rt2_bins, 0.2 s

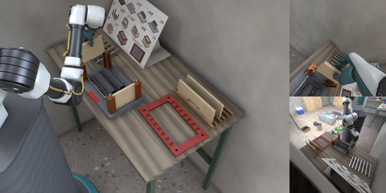R 525 -182 229, 8 -7 -99, 66 75 0, 8, tips 16 35 125, 24 58 125, 6 58 126, -10 43 56, -22 42 51. Base. Camera -472 -601 1071, 65 11 -76, 16 -99 0

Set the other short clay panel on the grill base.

0 128 129 124 127 128 129 255 128 128 128 128 128 128 128 128 128 128 128 128 128 128 128 128 128 128
